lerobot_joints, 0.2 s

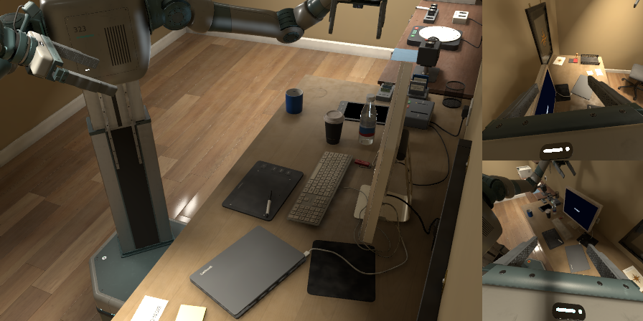R joints 80 31 -41 99 -62 89 -21, 543 -35 687, -19 78 -60, 98 16 -10, 128. L joints -11 67 68 83 -72 102 -39, 415 707 611, 71 -49 -50, -53 -85 8, 128. Torso joints 877. Camera 1663 -55 1199, -77 24 -59, 33 94 -6
{"right_j1.pos": 79.7, "right_j2.pos": 30.8, "right_j3.pos": -41.1, "right_j4.pos": 99.2, "right_j5.pos": -62.1, "right_j6.pos": 88.5, "right_j7.pos": -20.7, "right_grip.pos": 100, "left_j1.pos": -10.9, "left_j2.pos": 67.4, "left_j3.pos": 67.9, "left_j4.pos": 83.0, "left_j5.pos": -72.4, "left_j6.pos": 102.4, "left_j7.pos": -38.6, "left_grip.pos": 100, "t1.pos": 877.4}

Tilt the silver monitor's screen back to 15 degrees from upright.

{"right_j1.pos": 79.7, "right_j2.pos": 30.8, "right_j3.pos": -41.1, "right_j4.pos": 99.2, "right_j5.pos": -62.1, "right_j6.pos": 88.6, "right_j7.pos": -20.7, "right_grip.pos": 100, "left_j1.pos": -10.1, "left_j2.pos": 70.2, "left_j3.pos": 66.8, "left_j4.pos": 66.9, "left_j5.pos": -75.3, "left_j6.pos": 100.5, "left_j7.pos": -44.2, "left_grip.pos": 100, "t1.pos": 877.4}
